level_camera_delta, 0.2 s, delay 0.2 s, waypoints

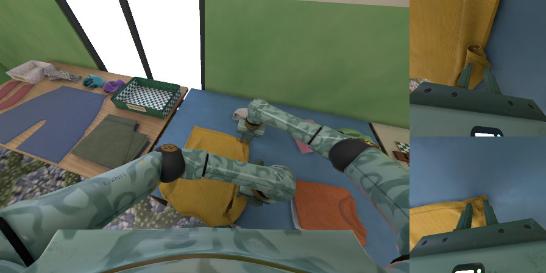R 203 572 383, 0 100 -1, 95 0 -30, 25. L 151 564 122, -20 98 5, 93 20 -29, 28. Base. Head 0 54. Camera 1370, 0 81 58, 100 0 0

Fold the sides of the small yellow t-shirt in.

R500500500500500500500 L500500500501500500500 B500500500
